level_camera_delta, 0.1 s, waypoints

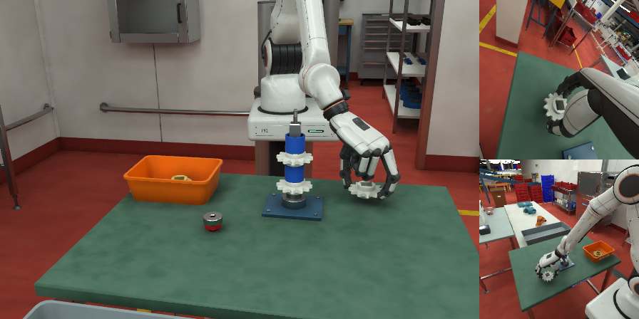R 305 480 1077, 0 100 0, 76 0 -65, 72, tips 21 20 177, 33 113 178, 9 114 178, -14 59 81, -31 59 73. Base. Camera 517, -1 35 94, 100 2 0

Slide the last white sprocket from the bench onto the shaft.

R492460499500500500485t501525496i499486498m499487497r499502499l501500500 B500500500
